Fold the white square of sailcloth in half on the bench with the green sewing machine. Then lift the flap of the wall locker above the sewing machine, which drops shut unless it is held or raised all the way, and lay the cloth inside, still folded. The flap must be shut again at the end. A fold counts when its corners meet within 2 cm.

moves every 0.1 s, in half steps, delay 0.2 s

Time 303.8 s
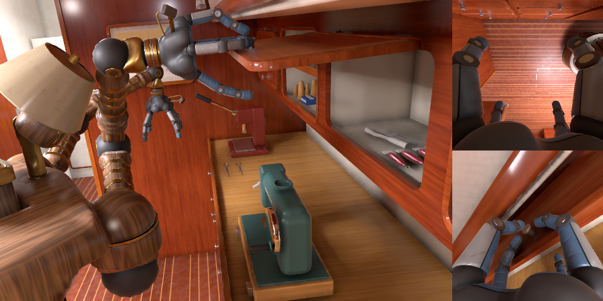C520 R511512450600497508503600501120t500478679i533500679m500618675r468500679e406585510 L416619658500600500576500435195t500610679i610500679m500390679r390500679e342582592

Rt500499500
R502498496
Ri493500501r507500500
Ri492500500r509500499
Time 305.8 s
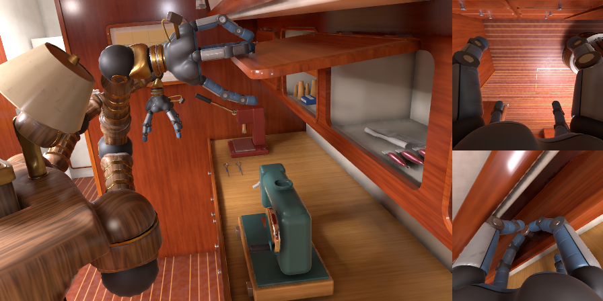C520 R512521451600497508503600500121t500477679i519500675m500618675r480499675e405590512 L415619658500600500576500435195t500610679i610500679m500390679r390500679e342582592

R533596497499500518500i486498492r514499492
R543596497497500525500r514497492
R552590498498500530500
R561584500498500527500
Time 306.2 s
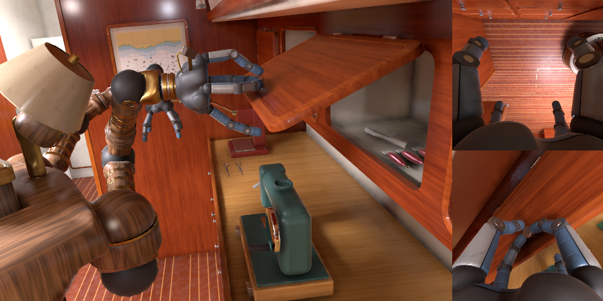C520 R517540451599509508491600499121t500478679i519503674m500618675r480502675e406597514 L415619658500600500576500435195t500610679i610500679m500390679r390500679e342582592

R570582501497500522500e537506512
R577576501498500514500
R582568501
R588560502502500496500
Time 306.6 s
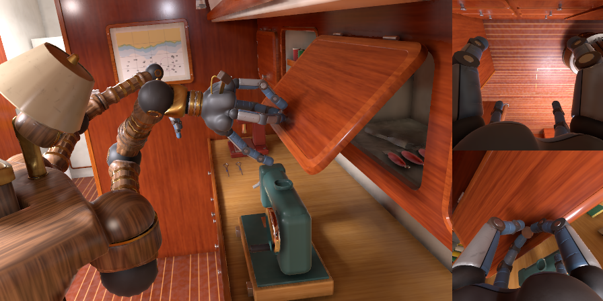C520 R531559452597525508475597497121t500478679i519504674m500618675r479503675e413598516 L416619658500600500576500435195t500610679i610500679m500390679r390500679e342582592

R591554502501500489500
R592544504502500483500
R589536504502500480500
R572524502501500479500
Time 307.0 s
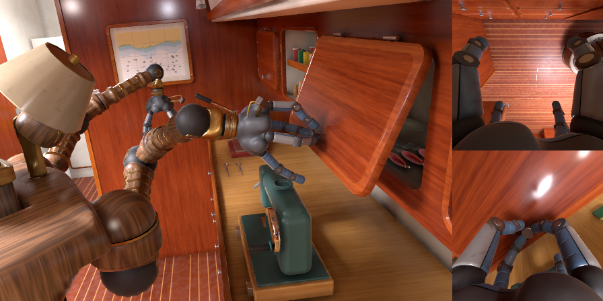C520 R554572454598516508484599498121t500478679i519504675m500618675r479504675e425605520 L416619658500600500576500435195t500610679i610500679m500390679r390500679e342582592

R556514500501500482500
R539506498502500486500
R526502497503500490500
R516500498501500492500
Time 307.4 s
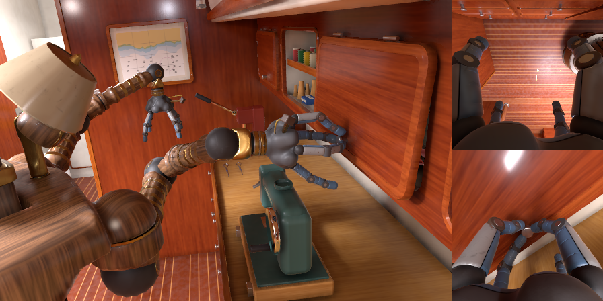C520 R566576455600505507495600499121t500478679i519503675m500618675r479503675e438617522 L416619658500600500576500435195t500610679i610500679m500390679r390500679e341582592

R512498496501498494500
hold
R505498496502500499500
R505498496
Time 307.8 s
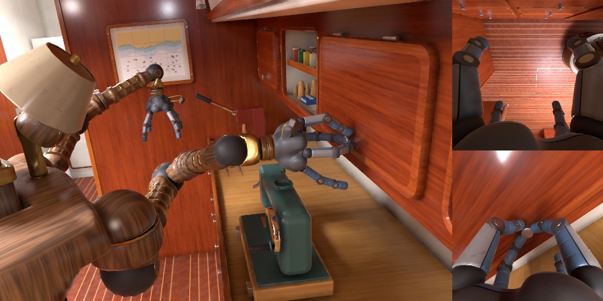C520 R568576455600501508499600499121t500478679i519503674m500618675r479503675e441621522 L415619658500600500576500435195t500610679i610500679m500390679r390500679e341582592

hold
Rt500488500i507500500r493500500
hold
Rt500489500i507500500r493500499
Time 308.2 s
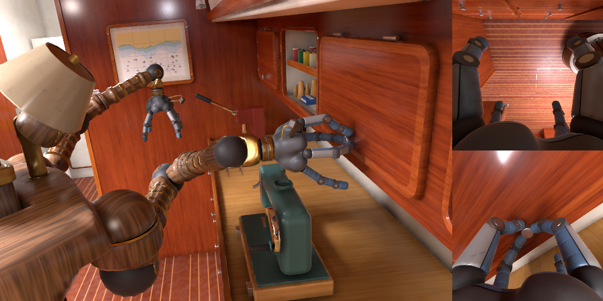C520 R568576455600501508499600500127t500472679i521503674m500618675r477503674e441621522 L416619658500600500576500435195t500610679i610500679m500390679r390500679e342582592

Rt500496500i507499499r493499499
R499500496t500497500i507499499r493499499
Rt500498500i507499499r492499500
Rt500499500i510499501r489499502
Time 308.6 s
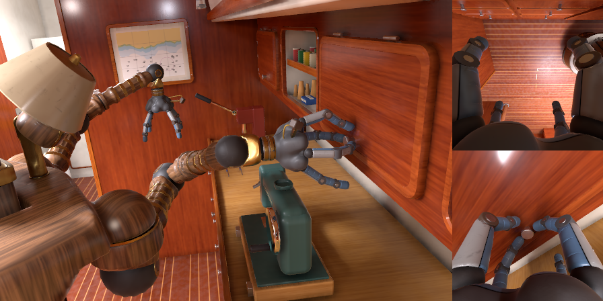C520 R568576455600501508499600500133t500465679i528502673m500618675r470502673e442621522 L416619658500600500576500435195t500610679i610500679m500390679r390500679e341582592

Rt500501500i513499504r489499504
Ri509499504r493499504
Ri504499503r497499503
Ri501499503r500499502
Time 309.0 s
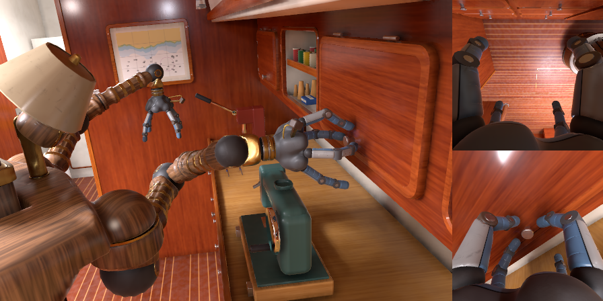C520 R568576455600501508499600500134t500465679i541501676m500618675r458501677e442621522 L416619658500600500576500435195t500610679i610500679m500390679r390500679e341582592

hold
hold
R483496495499500506500
R465490494499500511500
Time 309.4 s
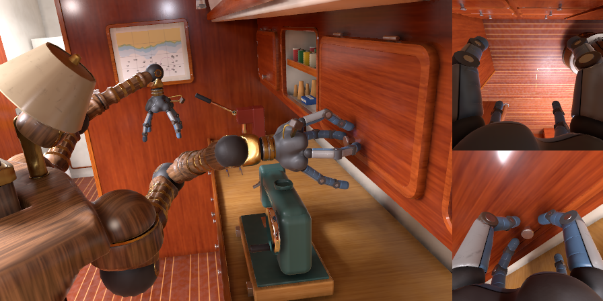C520 R568576455600502508498600500133t500465679i542501679m500618675r458500679e442621522 L416619658500600500576500435195t500610679i610500679m500390679r390500679e341582592

R445480495498500514500
R435472495500500516500
R429458497501500517500
R429446500499500518500
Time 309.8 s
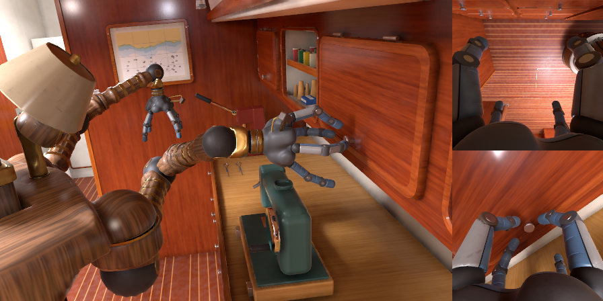C520 R557572455599511508489599499133t500465679i542500679m500618675r458500679e431611521 L415619658500600499576500435195t500610679i610500679m500390679r390500679e341582592

R430444499498500517500
R438448498498500514500
R453460499499500511500
R470474498501500507500
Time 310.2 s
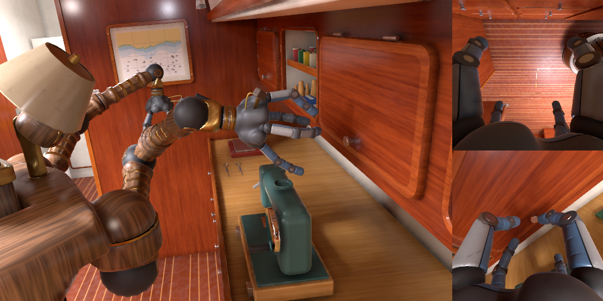C520 R542561455597522508478597498133t500465679i542500679m500618675r458500679e418599518 L415619658500600499576500435195t500610679i610500679m500390679r390500679e342582592

R488486497
hold
hold
hold
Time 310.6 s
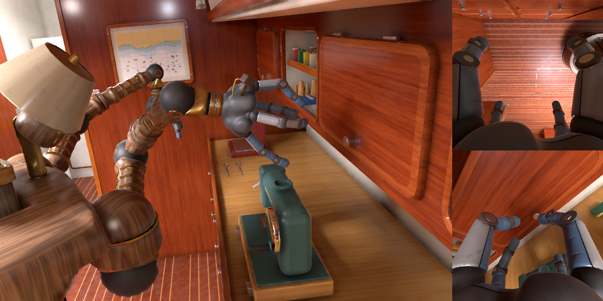C520 R538558455596525508475597498133t500465679i542500679m500618675r458500679e416596516 L416619658500600500576500435195t500610679i610500679m500390679r390500679e342582592

R499500496
hold
hold
hold
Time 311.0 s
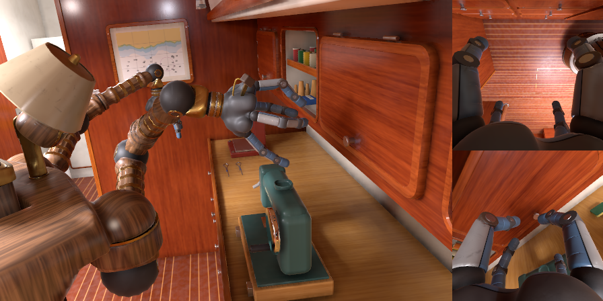C520 R538558455596525508475597498133t500465679i542500679m500618675r458500679e416596516 L415619658500600500576500435195t500610679i610500679m500390679r390500679e342582592

hold
hold
hold
hold
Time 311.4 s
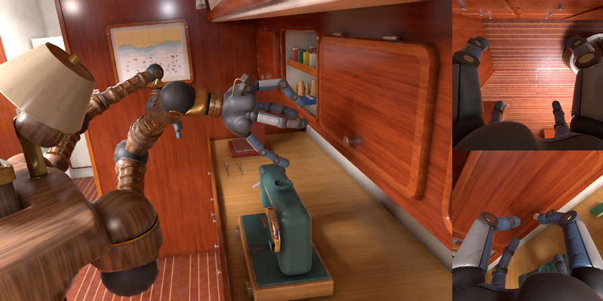C520 R538558455596525508475597498133t500465679i542500679m500618675r458500679e416596516 L416619658500600500576500435195t500610679i610500679m500390679r390500679e342582592

hold
hold
hold
hold
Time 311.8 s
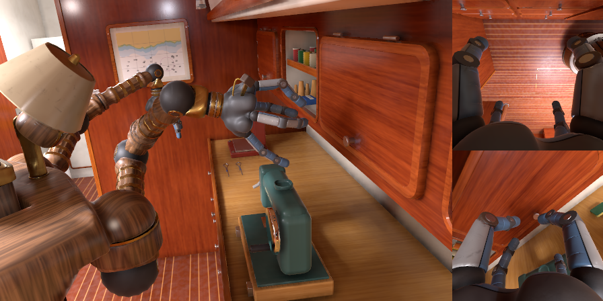C520 R538558455596525508475597498133t500465679i542500679m500618675r458500679e416596516 L416619658500600500576500435195t500610679i610500679m500390679r390500679e342582592

hold
hold
hold
hold
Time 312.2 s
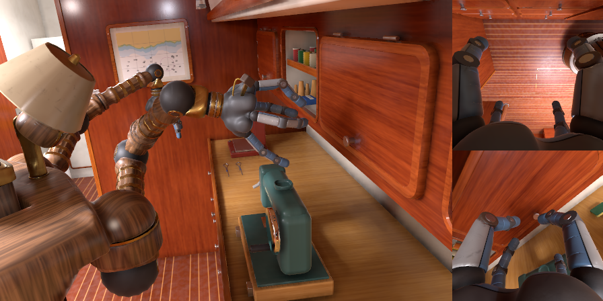C520 R538558455596525508475597498133t500465679i542500679m500618675r458500679e416596516 L416619658500600500576500435195t500610679i610500679m500390679r390500679e342582592

done
